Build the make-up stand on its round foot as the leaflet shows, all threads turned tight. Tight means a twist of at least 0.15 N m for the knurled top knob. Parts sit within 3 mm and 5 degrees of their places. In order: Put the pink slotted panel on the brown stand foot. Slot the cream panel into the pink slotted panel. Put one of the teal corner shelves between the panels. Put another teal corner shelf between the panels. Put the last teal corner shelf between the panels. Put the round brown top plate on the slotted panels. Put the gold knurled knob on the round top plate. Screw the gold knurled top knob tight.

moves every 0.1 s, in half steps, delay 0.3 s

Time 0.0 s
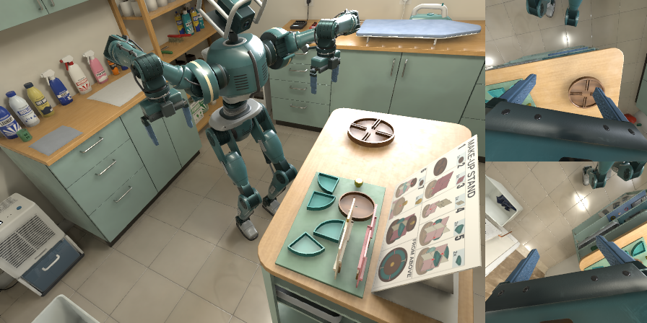C541 R429622428500600501580499560110e386572489 L562640509500600500580500560110e599604572

hold
R500494500 L500494500
R500482500e500482500 L500482500e500482500
R500466500e500464500 L500466500e500464500
R500456500e500456500 L500454500e500456500
R500448500e502456501 L500448500e498454499
R500452500e502458501 L500452500e498456499
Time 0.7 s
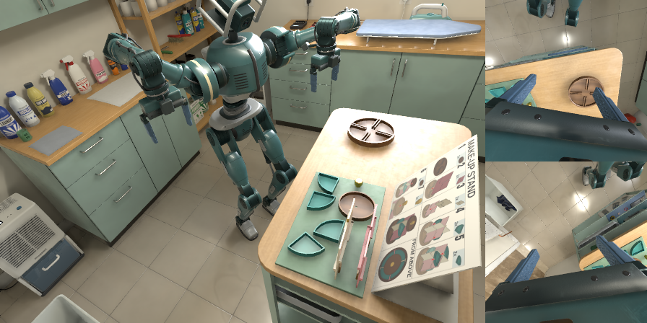C541 R429618428500600501580499560110e386568490 L562636509500600500580500560110e599599572

R500462500e500460500 L500462500e500462500
R500464500e500460500 L500464500e500462500
R500464500e498462499 L500466500e502462501
R500476500e496466498 L500476500e502468501
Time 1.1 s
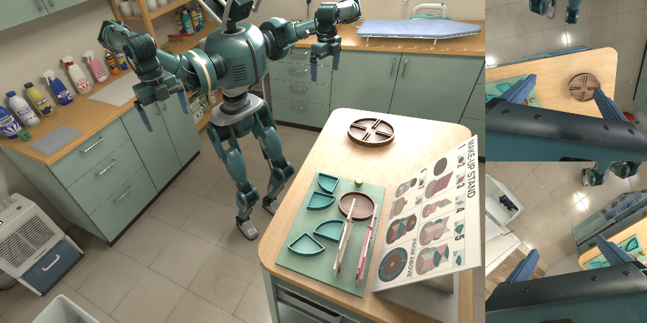C541 R429608428500600501580499560110e386560490 L562627509500600500580500560110e599592572

R500492500
hold
hold
L500496500
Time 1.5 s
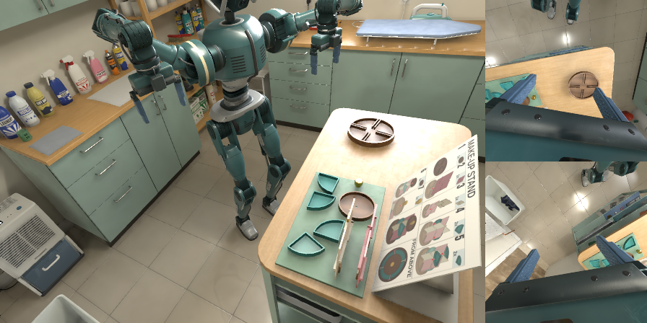C541 R429602428500600501580499560110e386552489 L562620509500600500580500560110e599584572

hold
hold
B502498500
B504494500
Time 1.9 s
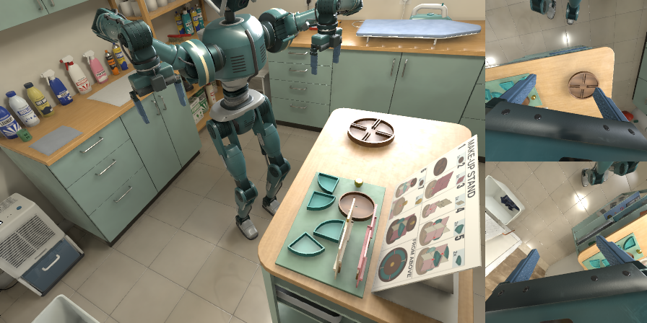C541 R429602428500600501580499560110e386552489 L562620509500600500580500560110e599584572

B506490500
B508487500
B511484500
B513481500
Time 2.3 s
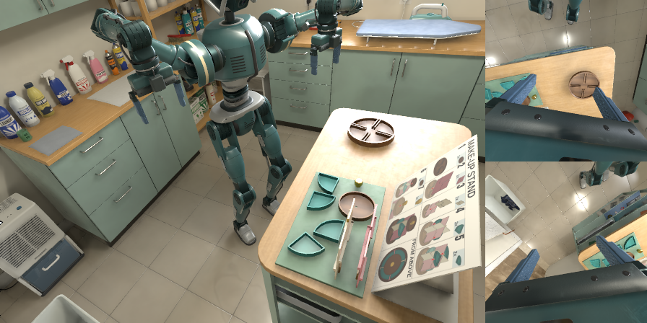C541 R429602426500600500580499560110e385552488 L561620508500600499580500560110e599584571

B515477501
B517474501
B519472500
B520470500
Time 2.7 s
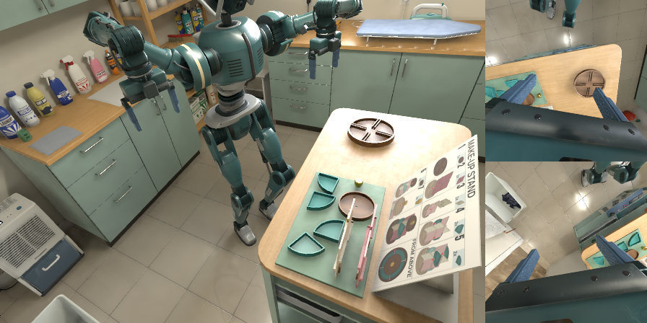C541 R425602416500600500580499561110e382552477 L558620497500600499580500561110e595584560

B521468501
B522467501
B523465500
B524463500
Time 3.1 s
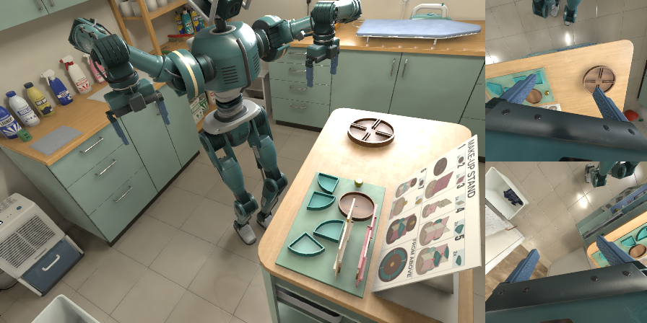C541 R421602402500600501580499561110e378552466 L553620484500600499580500561110e591584549

B525463501
B525463501
B525462500
B525462500
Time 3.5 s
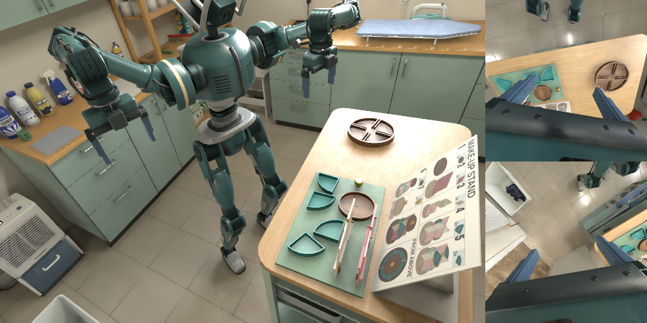C541 R415602384500600501579499561110e372552448 L547620466500600500579500561110e585584531

B525463501
B524464501
B523465500
B522466500
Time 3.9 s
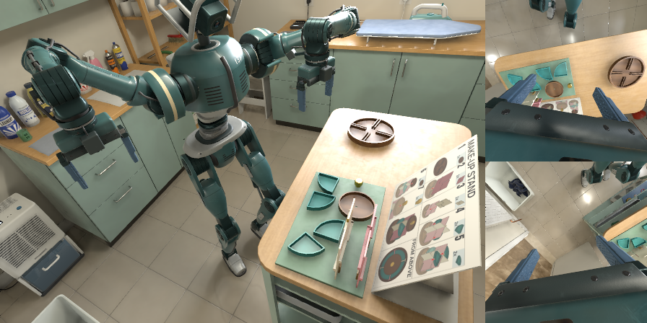C541 R408602365500600501579499561110e365552429 L541620447500600500579500561110e578584512

B521468501
B520471501
B518473500
B516476500
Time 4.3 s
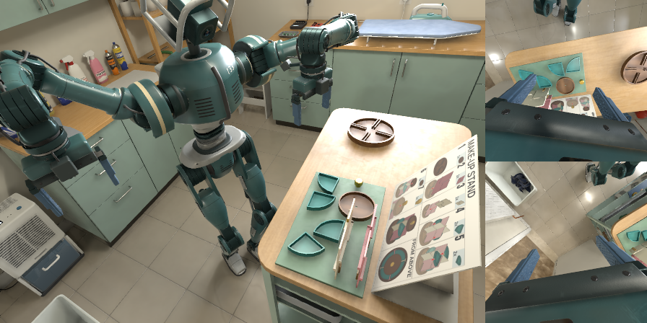C541 R402602347500600501579499561110e359552411 L535620430500600500579500561110e572584495

B514479500
B513482500
B511484500
B508488501
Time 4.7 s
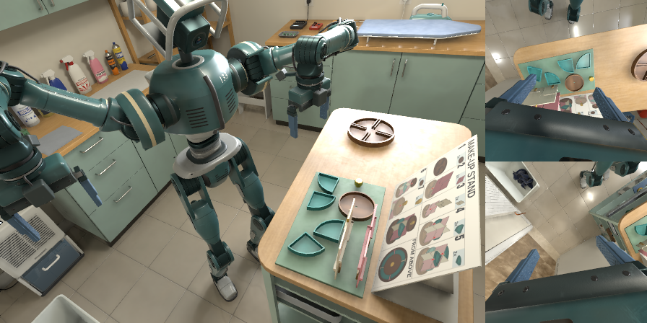C541 R398602334500600501579499561110e355552397 L530620417500600500579500561110e568584481

B505492501
B503495500
hold
hold
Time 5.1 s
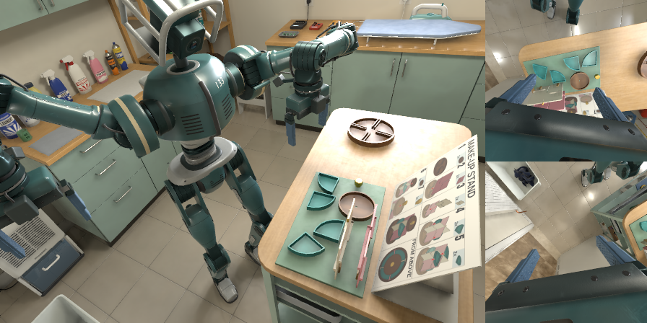C541 R396602326500600501579499561110e352552388 L528620409500600500579500561110e565584473

hold
L501482498500496500460
L502462494500490500460
L505450487500480500460e486460497
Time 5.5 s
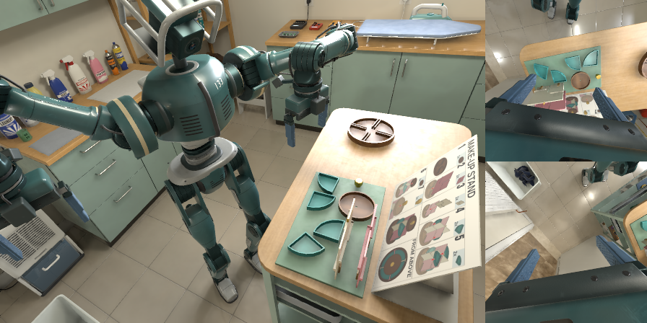C541 R396602326500600501579499561110e352552387 L528620409500600500579500561110e564584471

L511448483500470500460e482450497
L517452474500466500460e480456490
L521464465500464500460e477458486
L526476457500462500460e479468478
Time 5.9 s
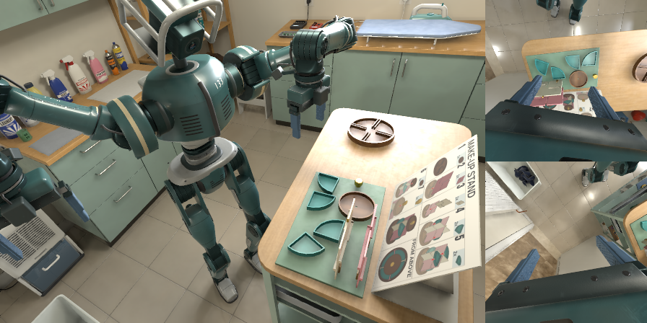C541 R396602326500600501579499561110e352552387 L529612407500600500572500570085e563579471

L528486453500464500466
L529498451500464500500
L529508451499464497500
L529514451499464497500
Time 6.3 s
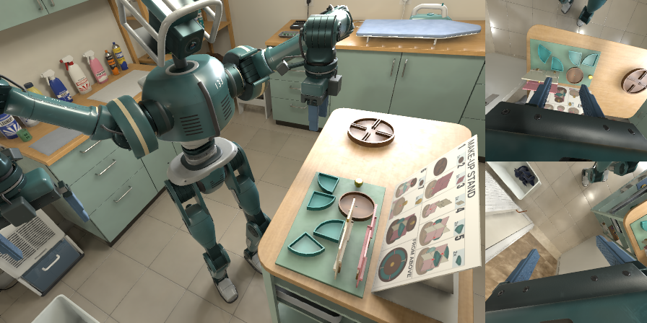C541 R396602326500600501579499561110e352552387 L534604398500600500549500587049e558570467

L528518453498464499500
L529522456500464500500
L526526457500464500500
L524528456498464499500
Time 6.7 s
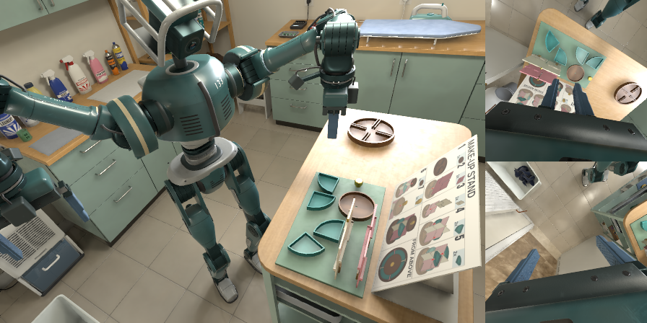C541 R396602326500600501579499561110e352551387 L540606388500600500523500597029e555570459

L526530459499464497500
L525534460501464498500
L522536462500464500500
L522538462498464499500
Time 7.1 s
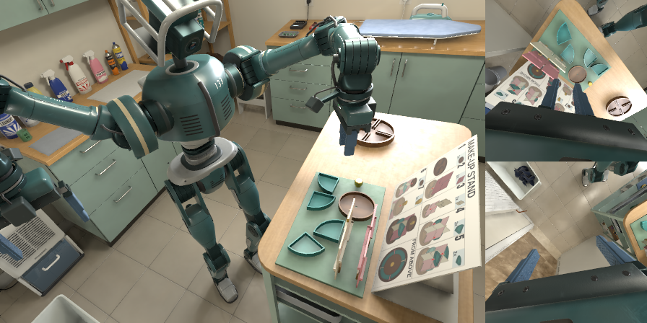C541 R396602326500600501579499561110e352551387 L546612378500600500495500600029e553572452

L521540463498464499500
L520542467498464499500
L519544469498464499500
L517544470498464499500
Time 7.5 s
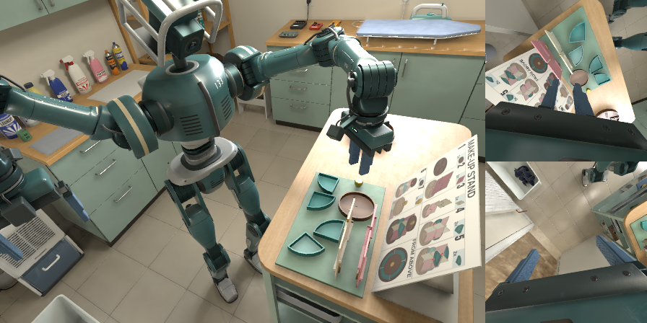C541 R396602326500600501579499561110e352551387 L551620369500600500467500594029e550576444

L516546472500464500500
L515550474500464500500
L514552476501464498500
L513558479499464497500
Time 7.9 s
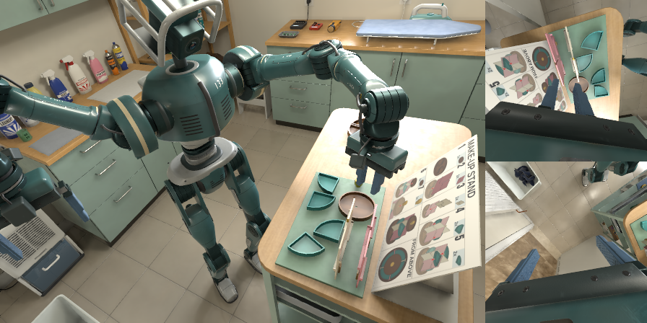C541 R396602326500600501579499561110e352551387 L555630362500600500442500581029e547582437

L509562482498464499500
L507562488500468500500
L506554491500474500500
L505538493498484499500
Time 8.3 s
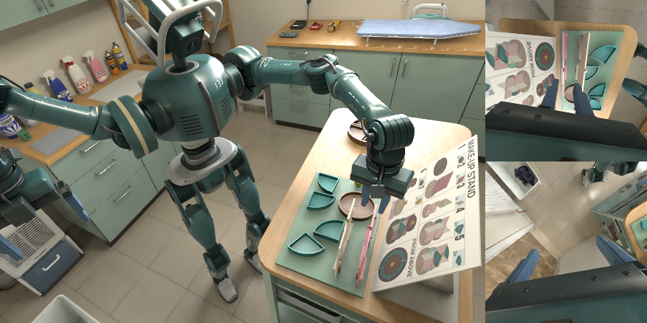C541 R396602326500600501579499561110e352551387 L558643357500600500422500562029e543589431

L503520497498492499500
L501510498500496500500
L500506500
hold
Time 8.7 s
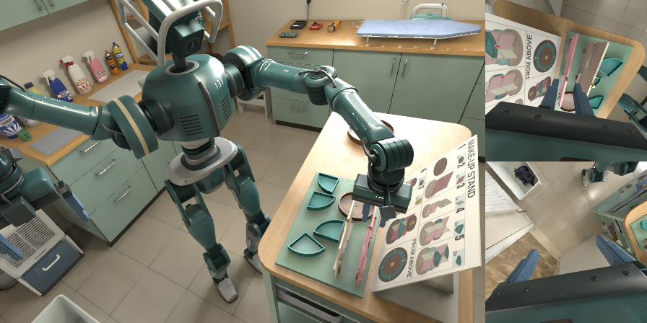C541 R396602326500600501579499561110e352551387 L559653355500600500412500548029e541595428

hold
hold
L498518499
L496538498
L496554498
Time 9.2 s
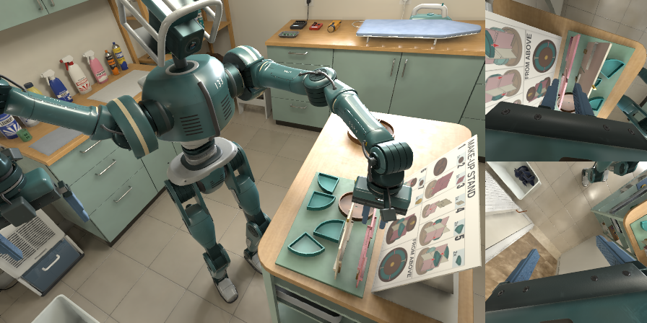C541 R396602326500600501579499561110e352551387 L559654355500600500412500547029e541596428

L498558499
L500548500
L500534500
L500518500
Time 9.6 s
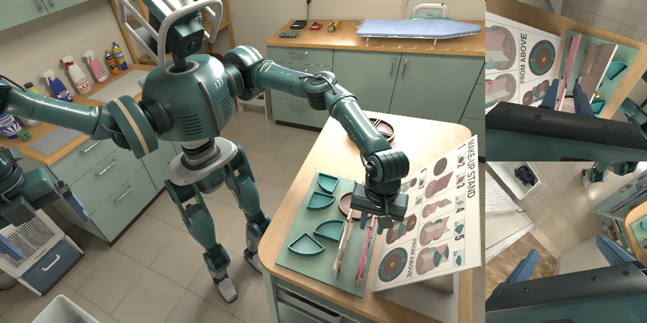C541 R396602326500600501579499561110e352551387 L559661355500600500412500547029e541600427

hold
hold
L500500500499498502471
hold
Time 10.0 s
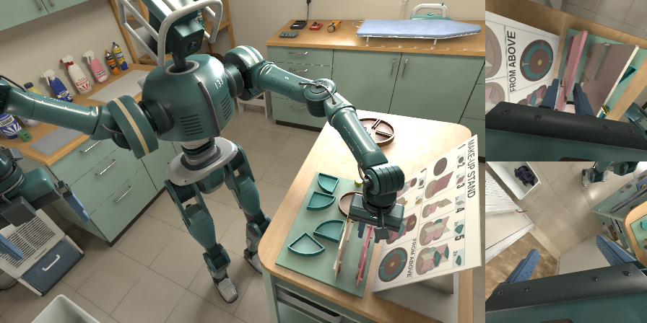C541 R396602326500600501579499561110e352551387 L559669355500600500412500547029e541604427

L500500500500500500500
hold
hold
hold
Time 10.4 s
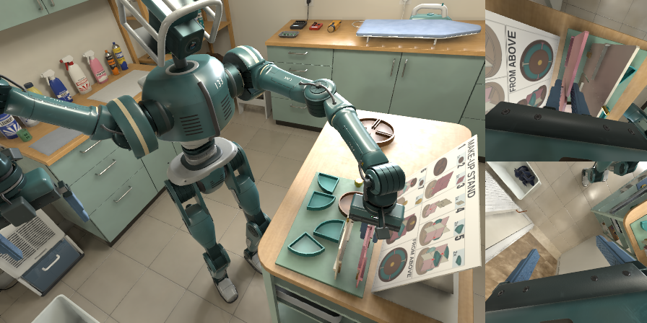C541 R396602326500600501579499561110e352551387 L559669355499600500411499546015e541604427

hold
hold
L500480500
L500460500
L500444500
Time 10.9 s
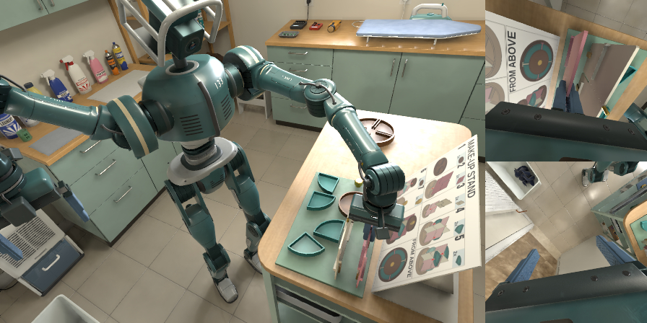C541 R396602326500600501579499561110e352551387 L559669355499600500411499546004e541604427

L502438505
L509442525
L519452549
L528462574500502500500
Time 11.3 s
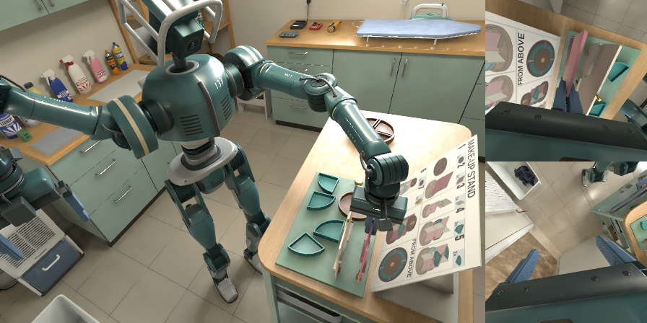C541 R396602326500600501579499561110e352551387 L559660355499600500411500546004e541601428

L536470592500504500500e566462598
L539478600500506500500
L536482601501506503500
L536484603502504501500
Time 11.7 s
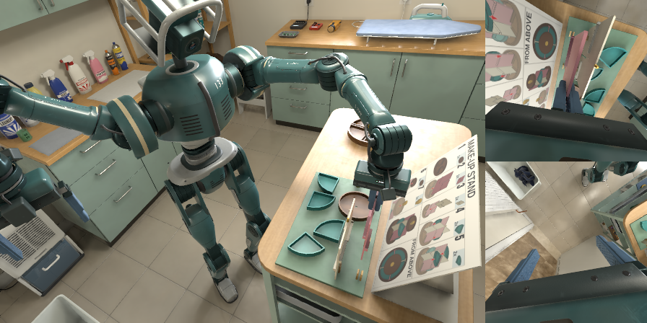C541 R396602326500600501579499561110e352551387 L564650368500600500412501547004e551592439

L538486604502504501500
L540488603502504501500
L540492603502506501500
L538494604
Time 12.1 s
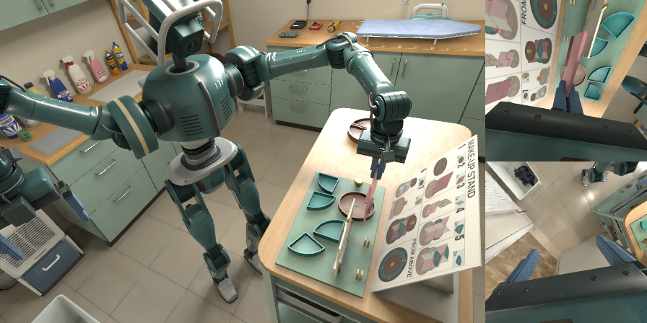C541 R396602326500600501579499561110e352552387 L572646390500600499414501551004e563587462

L538494604500504500500e504506597
L538494602500506500500e497506592
L536496601502506501500
L536498603502504501500
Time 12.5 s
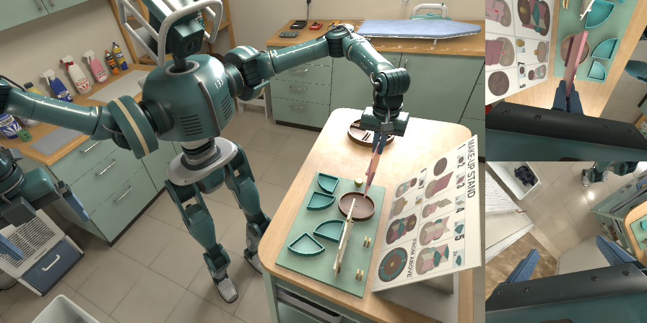C541 R396602326500600501579499561110e352552387 L580644413500600499416500554004e567588484

L538500604500504500500
L538502602500504500500
L538502602502504501500
L538504602502504501500
